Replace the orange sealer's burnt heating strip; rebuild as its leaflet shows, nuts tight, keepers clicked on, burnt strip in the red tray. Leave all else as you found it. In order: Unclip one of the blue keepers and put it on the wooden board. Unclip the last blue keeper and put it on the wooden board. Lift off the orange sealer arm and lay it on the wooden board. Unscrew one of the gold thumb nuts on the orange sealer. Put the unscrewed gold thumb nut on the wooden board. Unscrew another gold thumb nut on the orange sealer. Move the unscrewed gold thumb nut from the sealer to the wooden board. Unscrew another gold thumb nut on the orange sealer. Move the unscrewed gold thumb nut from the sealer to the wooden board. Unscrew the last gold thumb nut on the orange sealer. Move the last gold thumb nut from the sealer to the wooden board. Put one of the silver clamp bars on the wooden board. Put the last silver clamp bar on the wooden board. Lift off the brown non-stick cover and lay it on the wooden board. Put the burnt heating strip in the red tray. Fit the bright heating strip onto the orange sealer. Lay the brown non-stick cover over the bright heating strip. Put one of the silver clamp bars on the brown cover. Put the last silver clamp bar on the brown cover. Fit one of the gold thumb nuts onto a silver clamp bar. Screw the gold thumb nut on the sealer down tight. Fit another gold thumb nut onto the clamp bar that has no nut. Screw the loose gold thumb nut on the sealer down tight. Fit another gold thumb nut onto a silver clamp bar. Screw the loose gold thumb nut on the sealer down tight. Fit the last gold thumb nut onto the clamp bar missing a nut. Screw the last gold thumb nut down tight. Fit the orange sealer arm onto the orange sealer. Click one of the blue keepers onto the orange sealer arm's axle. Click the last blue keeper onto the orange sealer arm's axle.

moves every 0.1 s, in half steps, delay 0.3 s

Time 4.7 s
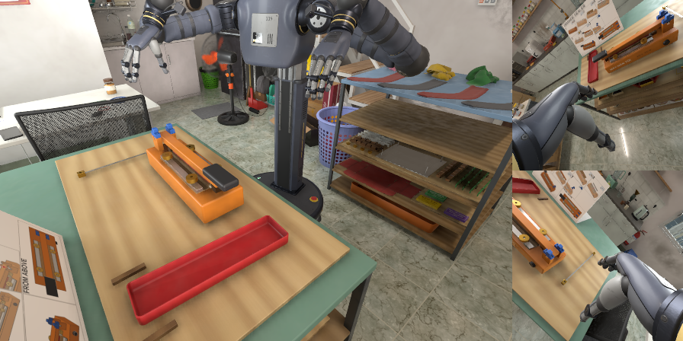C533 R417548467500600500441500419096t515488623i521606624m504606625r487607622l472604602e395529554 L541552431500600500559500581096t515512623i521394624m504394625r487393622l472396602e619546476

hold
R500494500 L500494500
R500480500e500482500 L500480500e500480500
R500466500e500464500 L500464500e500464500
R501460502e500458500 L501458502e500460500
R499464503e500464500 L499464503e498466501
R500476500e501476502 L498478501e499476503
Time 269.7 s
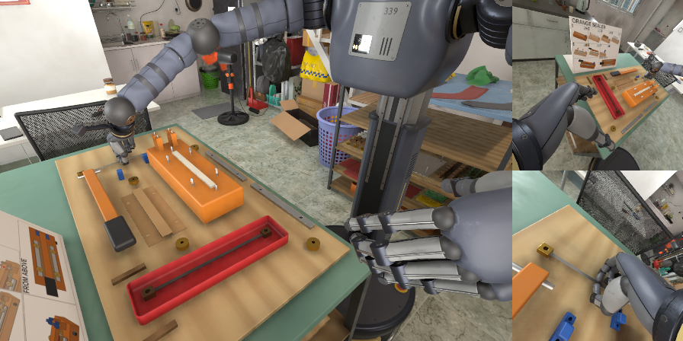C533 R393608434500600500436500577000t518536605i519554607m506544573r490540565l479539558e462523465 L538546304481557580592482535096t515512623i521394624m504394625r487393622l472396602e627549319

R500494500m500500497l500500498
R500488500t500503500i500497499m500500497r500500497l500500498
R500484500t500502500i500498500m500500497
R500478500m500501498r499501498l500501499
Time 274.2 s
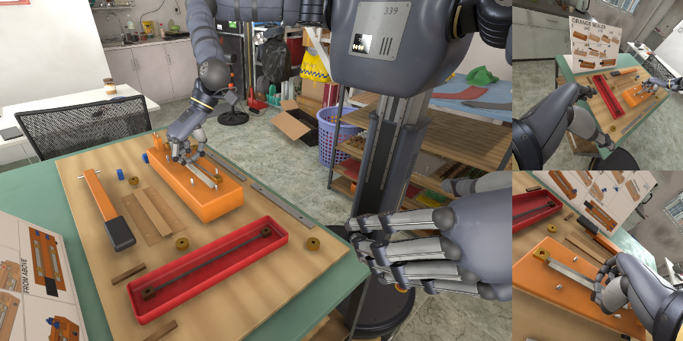C533 R457587397500600500420500440000t518538607i519552608m506544567r490542560l478541554e460504484 L538546304481557580592482535096t515512623i521394624m504394625r487393622l472396602e627549319

hold
hold
hold
hold
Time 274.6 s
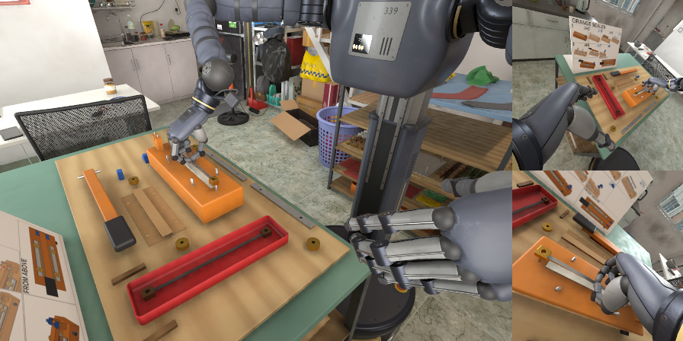C533 R457587398498600502417500444000t517538607i519552608m507544567r490542560l478541554e460504482 L538546304481557580592482535096t515512623i521394624m504394625r487393622l472396602e627549319

hold
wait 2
R500498500500498500500
hold
R501498502501498502500
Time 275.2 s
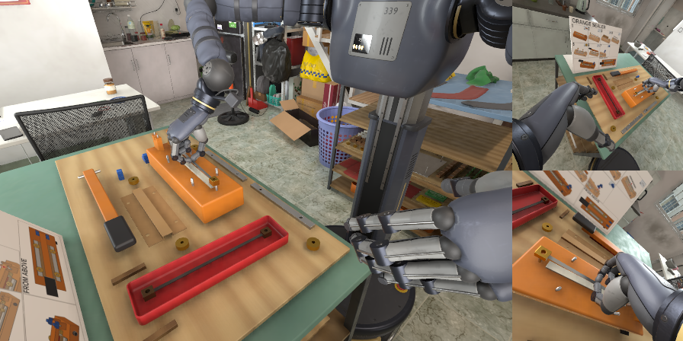C533 R457587398498600502417500444000t517538607i519552608m507544567r490542560l478541554e460504482 L538546304481557580592482535096t515512623i521394624m504394625r487393622l472396602e627549319

R503498501501496502500
hold
hold
hold
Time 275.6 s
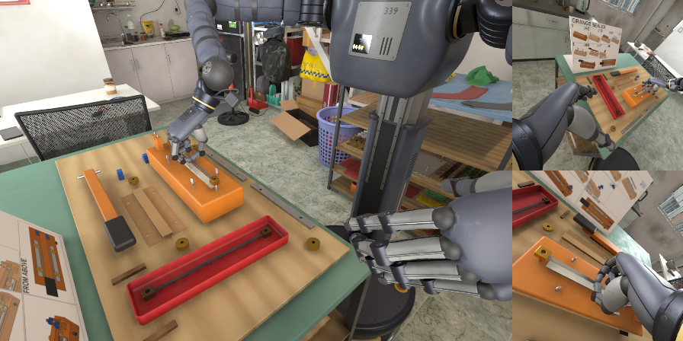C533 R457586398497600503418500443000t517538607i519552608m507544567r490542560l478541554e460504482 L538546304481557580592482535096t515512623i521394624m504394625r487393622l472396602e627549319

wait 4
R500500500
R500502500
R500506500
R500508500
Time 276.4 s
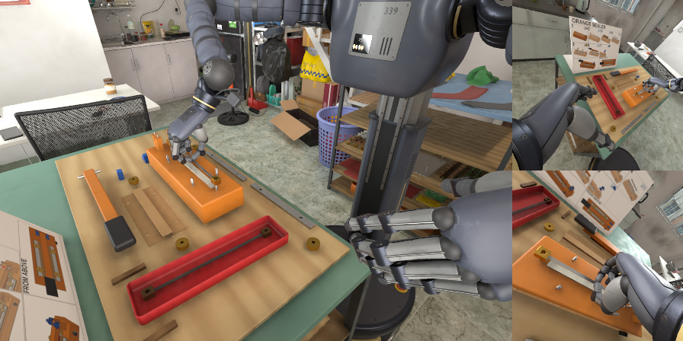C533 R457586398497600503419500442000t517538607i519552608m507544567r490542560l478541554e460504482 L538546304481557580592482535096t515512623i521394624m504394625r487393622l472396602e627549319

R500508500
R500508500
R500506500
hold
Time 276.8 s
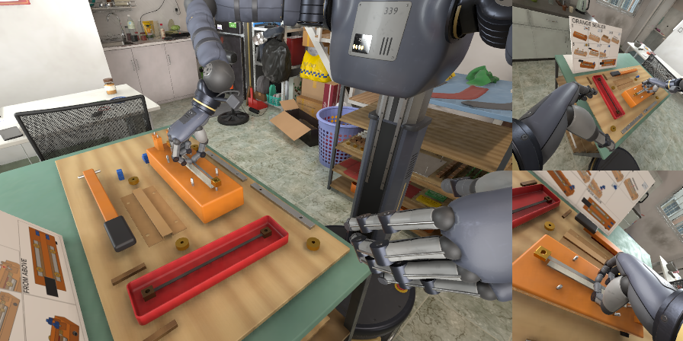C533 R457588398497600503419500442000t517538607i519552608m507544567r490542560l478541554e460505482 L538546304481557580592482535096t515512623i521394624m504394625r487393622l472396602e627549319

hold
R500500500
hold
hold
hold
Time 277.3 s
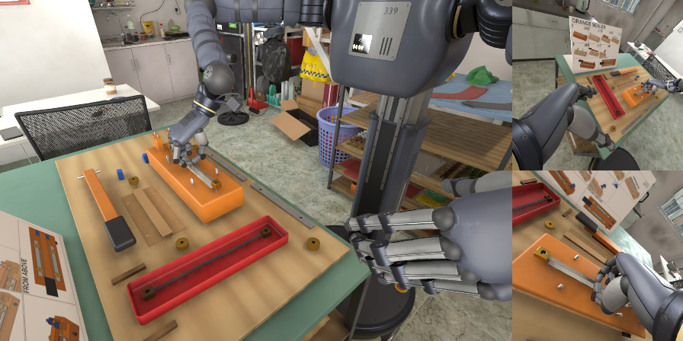C533 R457589398497600503419500442000t517538607i519552608m507544567r490542560l478541554e460505481 L538546304481557580592482535096t515512623i521394624m504394625r487393622l472396602e627549319

R500502500
R500504500
R500508500
R500510500
R500508500
R501506502
hold
